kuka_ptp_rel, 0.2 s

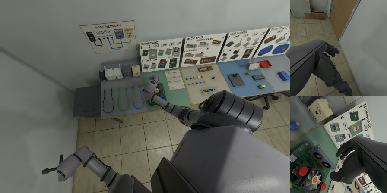R joints -6 9 92 -37 -76 43, 375 -455 138, -29 -35 -89, 72 -69 4, 46, tips 15 17 124, 23 78 125, 5 77 125, -11 40 66, -27 38 59. L joints 5 2 94 -35 -81 149, 501 404 216, 75 17 -65, 52 -75 41, 96, tips 15 12 123, 26 -105 124, 5 -106 125, -16 -106 122, -40 -102 103. Torso joints 638. Base. Camera 193 -45 925, 21 -29 -93, -81 -59 0

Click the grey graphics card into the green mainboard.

R: PTP_REL {A1 -2.83, A2 -1.73, A3 8.13, A4 -1.21, A5 -4.42, A6 -2.65}
R: GRIP(60.1)
R: SET_thumb({thumb_x 0.0, thumb_y -3.6, thumb_z 0.0})
R: SET_index({index_x 0.3, index_y 2.5, index_z 0.0})
R: SET_middle({middle_x 0.0, middle_y 3.8, middle_z 0.0})
L: PTP_REL {A1 0.05, A2 0.01, A3 -0.03, A4 0.00, A5 0.00, A6 0.00}
